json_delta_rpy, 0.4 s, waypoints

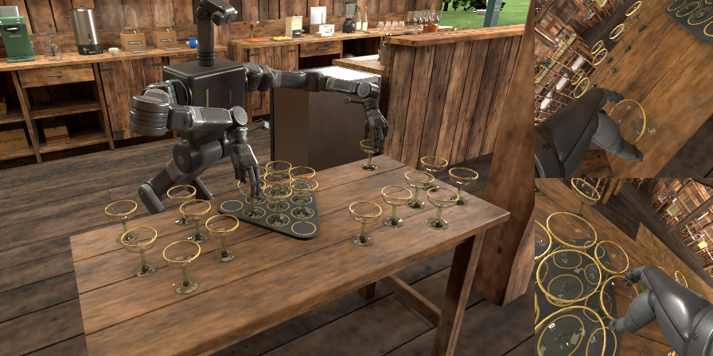R 407 -182 854, -1 -2 -100, 89 -46 0, 79, tips 14 2 124, 24 97 125, 6 94 126, -10 43 56, -22 42 51. L 531 421 842, 0 0 -100, -78 62 0, 96, tips 16 12 123, 24 -108 123, 6 -106 125, -10 -40 66, -21 -39 60. Base. Camera 1185 -998 1423, -59 68 -43, 76 64 -2

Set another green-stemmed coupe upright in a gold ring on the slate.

{"right": {"position": {"x": -0.6, "y": -0.1, "z": -0.3}, "rotation": {"roll": 0.1, "pitch": 0.0, "yaw": 0.0}, "grip": 0.67, "thumb": {"thumb_x": 3.1, "thumb_y": 29.0, "thumb_z": -1.1}, "index": {"index_x": -0.8, "index_y": -16.1, "index_z": 2.0}, "middle": {"middle_x": 0.1, "middle_y": -13.1, "middle_z": -1.0}, "ring": {"ring_x": -0.2, "ring_y": -1.0, "ring_z": 1.1}, "little": {"little_x": 0.5, "little_y": -0.5, "little_z": 0.5}}, "left": {"position": {"x": 0.1, "y": -0.4, "z": 0.2}, "grip": 0.97, "thumb": {"thumb_x": -1.0, "thumb_y": -10.0, "thumb_z": 2.0}, "index": {"index_x": -0.2, "index_y": 11.3, "index_z": 2.5}, "middle": {"middle_x": 0.0, "middle_y": 4.0, "middle_z": 0.0}, "ring": {"ring_x": 0.0, "ring_y": 0.1, "ring_z": -0.4}, "little": {"little_x": 0.2, "little_y": 0.1, "little_z": 0.0}}}
